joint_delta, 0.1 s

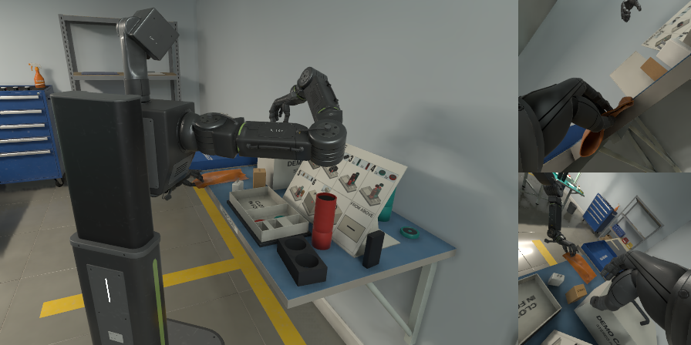R joints 109 95 -81 115 128 -75 -33, 384 -332 1122, 11 17 -98, 53 83 20, 40, tips 12 13 104, 18 66 105, 3 66 106, -10 66 103, -24 68 92. L joints 55 40 -111 93 -103 -53 161, 481 24 806, 56 -71 -42, -26 33 -91, 4, tips 13 -27 104, 18 -44 106, 3 -44 105, -11 -45 103, -23 -75 92. Torso joints 681. Base. Camera -725 -547 1357, 91 23 -36, 26 -97 3

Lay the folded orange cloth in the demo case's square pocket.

R500500500500500500500501t500500500i500500500m500501500l500500500 L501503500504500501500496t500496500i500505499m500505500r500506499l500499500 B500500500
